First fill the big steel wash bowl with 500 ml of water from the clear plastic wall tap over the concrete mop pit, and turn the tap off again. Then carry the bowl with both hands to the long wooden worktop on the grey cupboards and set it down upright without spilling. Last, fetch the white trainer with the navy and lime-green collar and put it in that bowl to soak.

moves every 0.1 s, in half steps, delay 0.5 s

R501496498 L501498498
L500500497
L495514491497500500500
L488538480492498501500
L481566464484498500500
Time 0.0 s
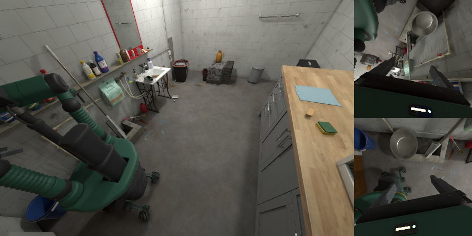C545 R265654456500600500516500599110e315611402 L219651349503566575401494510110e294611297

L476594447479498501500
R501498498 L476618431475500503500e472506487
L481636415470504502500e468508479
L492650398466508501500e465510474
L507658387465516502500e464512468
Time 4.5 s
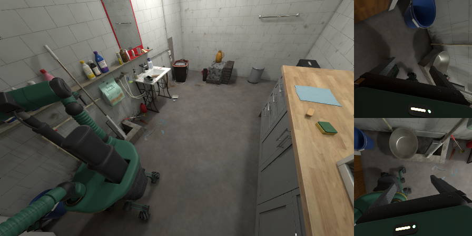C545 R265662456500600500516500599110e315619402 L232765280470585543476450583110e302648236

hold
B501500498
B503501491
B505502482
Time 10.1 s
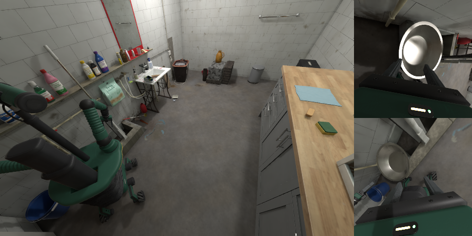C545 R276750472473595486587530540070e316630426 L173802406519585549555450566070e166678330

R456602500500500510500 L490534502
R458604502500500510500 L490534502
R456604503498500509500 L490532502
R458602502498500509500 L490532502
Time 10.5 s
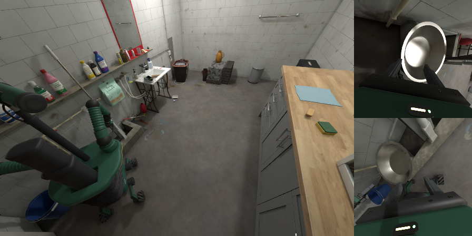C545 R266772471468593484585536539070e311641442 L171810407519585549555450566070e164685331

R455602502500502510500 L492532504
R458602502500502510500 L492532504
R459600503499502507500 L492530504
R462592503499500507500 L493528502
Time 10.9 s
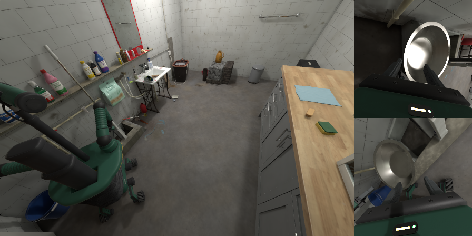C545 R257794471463591482583541538070e308659456 L169818408519585549555450566070e162693332

R470570502499500507500 L493520502
R480546502 L496512502
R492520504 L499504502
hold
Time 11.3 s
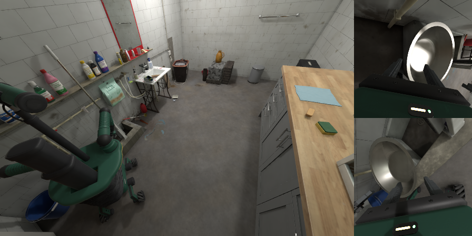C545 R248816471458588479581547536070e305682465 L166825409519585549555450566070e162700333

hold
R502498501 L501496498
hold
R497504500 L500502503
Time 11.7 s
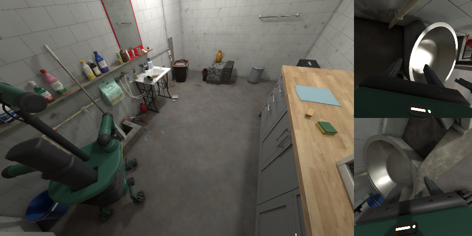C545 R242829471455587478579550536070e302699466 L165830409519585549555450566070e162706334

R492512501 L501510511
R483528499502500501500 L504526521502500501500
R474544497 L505542532
R467554494 L507552536500500503500
R466556491502502501500 L508554538
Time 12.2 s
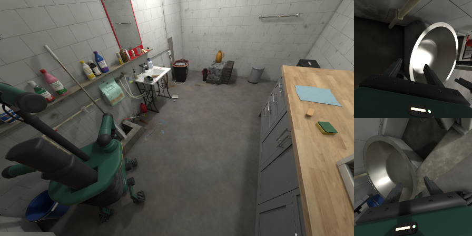C545 R242829471455587479579550536070e303700466 L165830409519585549555450567070e162706334

R468556489 L511554534
R469556488 L512554533
R470554486 L513552531
R472550487 L512550530
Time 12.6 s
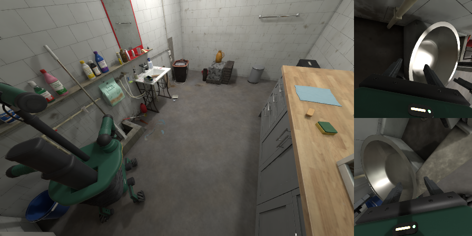C545 R238835471455587479579550536070e300707464 L166835413519585549555449566070e162712337

R478542490 L508540525
R483530492 L506528518
R490516497 L505514509
L505504504
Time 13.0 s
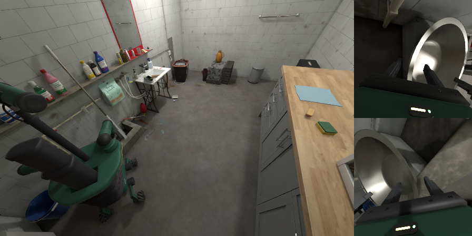C545 R231848469454587479579550536070e294721458 L168848421518585549556450566070e164724346

hold
hold
R500496500500500500460 L498496499500500500460
R500498500500500500460 L500496500500500500460
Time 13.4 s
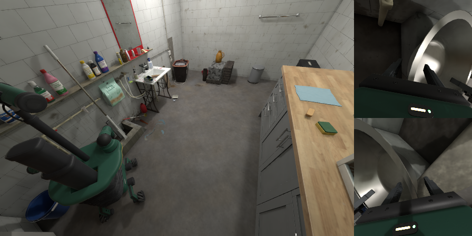C545 R226857467454587480579550536070e290733451 L169857426518585549556450566070e168733351

R501498498499500502460 L500496500500500500460
R501496498499500502460 L500496500500500500460
R500496500500500500464 L500498500500500500460
hold
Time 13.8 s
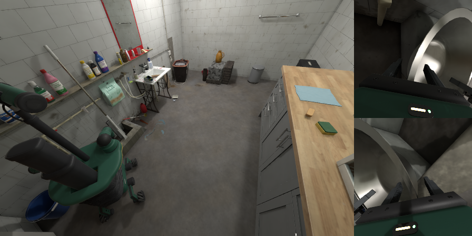C545 R226858467454587480579550536070e290735450 L170858427518585549556450566070e169734352

R501496498 L503496500
hold
hold
hold
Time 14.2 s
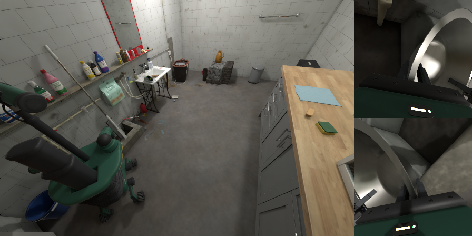C545 R226858466454586479579551536014e290735450 L170858427518585549556450566019e169734352

R498488499 L502488501
R498480499 L502478501
R500464500 L502464501
R501452498 L503452503
R500436503e497430529 L505436504
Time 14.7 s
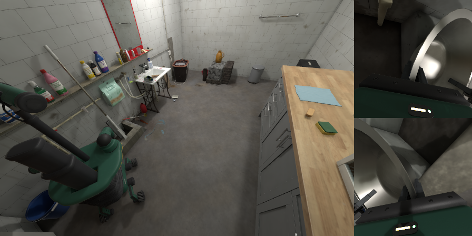C545 R226858467454587480579550536013e290735450 L170858426518585549556450567013e169734352

R502424507e497424529 L507424508502498501500
R504412511500498500500e501414527 L508414512
R506406515499496502500e505414522 L510406516500500500500
R506402521499496502500 L513402519500500500500
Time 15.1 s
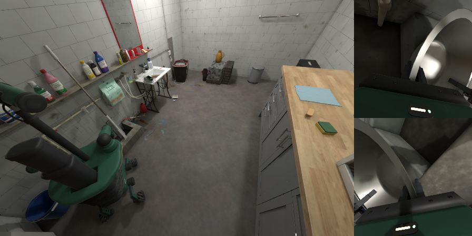C545 R226854467454587480579550536013e290731452 L170854427518585549556450567013e167731352

R507400523 L515398520500498500500
R508398525502496501500 L516398521
R508396525500496500500 L515398523501500498500
R507396526500496500500 L515398523501500498500
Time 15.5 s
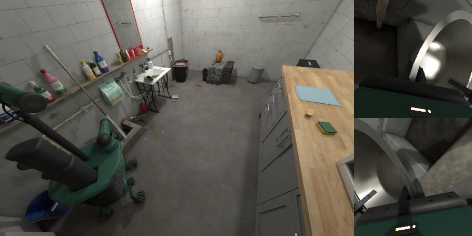C545 R227839469454587480579550536013e291714459 L170839428517585550555450567013e162716353

R508398525499496502500 L515396523500500500500
R508398525500496503500 L516398521500500500500
R508398525502496501500 L515400523501500498500
R506406521500496500500 L515408520501500498500
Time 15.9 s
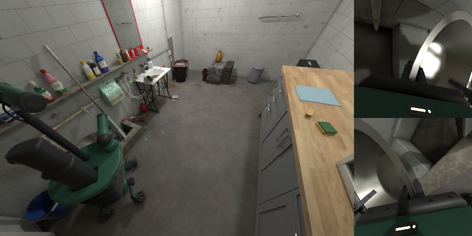C545 R228819474455587479578550538013e292696461 L173819432515585550553451569013e160695357

R506420518499496502500 L512420517
R504442514 L510442513500500500500
R502460507 L509462508
R500478503502498501500 L505480504
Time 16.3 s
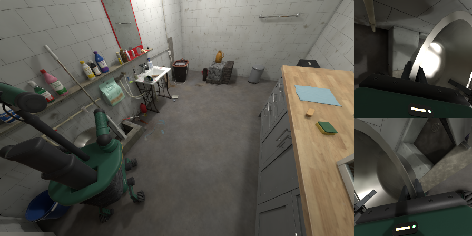C545 R230799479455587478577550539013e294680460 L176798436514585550552451570013e164676360

L503490503
hold
hold
R500492503500498503500 L505490507
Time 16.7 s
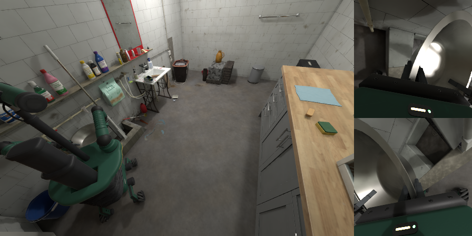C545 R231785483456587477577550540013e296670457 L178785439513586550551451571013e169662360

R503488513 L506484515
R505484525499498504500 L509474528499502502500
R507478536498498506500 L511466540499502504500
R509474549498498509500 L512458551498502506500
R510470552498500509500 L513454557498502506500
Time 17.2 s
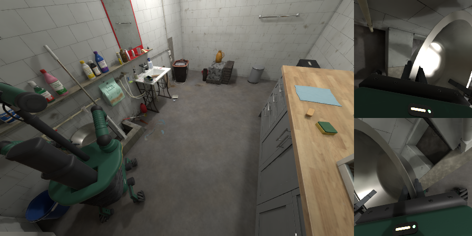C545 R231784483456587477577550541013e296668457 L178783439513585550551451571013e170661360

R509470549498500509500 L513454554498502506500
R507474542498498506500 L512460546499502504500
R505480532499498504500 L509470533499502504500
R502486520499498504500 L507480523
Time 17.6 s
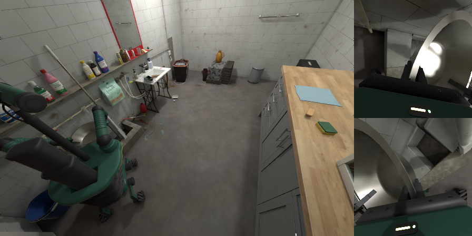C545 R232781488454585475575552540013e298670458 L179779444512586549551452571013e174656365

R501490508 L504486511
L503492503
hold
hold
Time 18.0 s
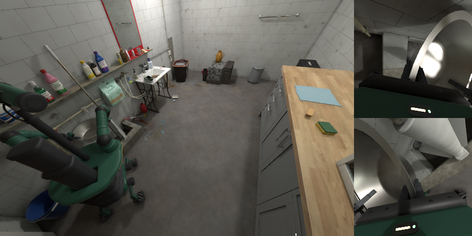C545 R234777499450583473573556539013e301675461 L181771455508588547553457573013e183649375

L502496501501502498537
hold
hold
hold
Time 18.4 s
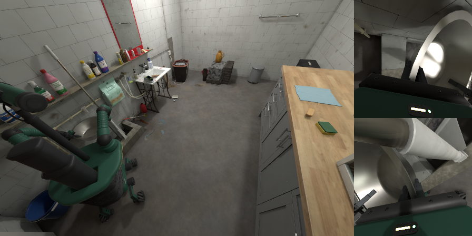C545 R235775502449582473572557538013e302677462 L182769458507588546554458573013e185648377

hold
R501492498
L502490494
L500476487
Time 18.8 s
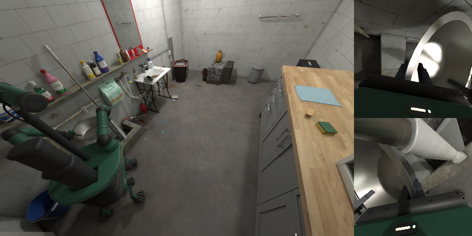C545 R235776501451583474573556540013e301676462 L182769458507588546554457572038e185648377

L497452475e509474464
L495428462e517460441
L496416458500498500500e524458432
L497414462501496496500e526462433
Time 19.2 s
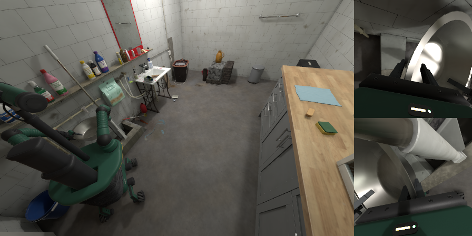C545 R235776501451583474573556540013e301676462 L182769458508588547554457572050e185648377

L500426477500494487500
L507442498499488479500
L512458517500484472500
L516466528501482467500
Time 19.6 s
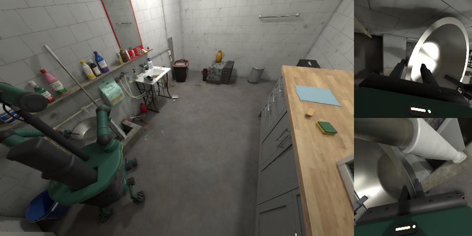C545 R235776501451583473573556540013e301676462 L181758452507588547554457572050e187643369

L516468531501480467500
L517468529501480467500
L517468529501480467500
L516470531501480467500
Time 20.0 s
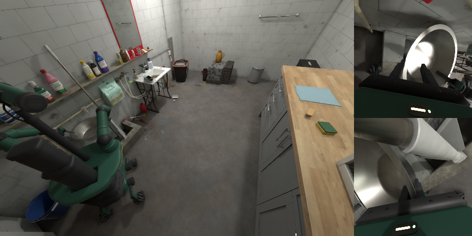C545 R235775501451583474573556540013e301676462 L181745449513587547544453576050e191637359

L515470533501478467500
L516468531501478467500
L516468531502480468500
L516468531502480468500
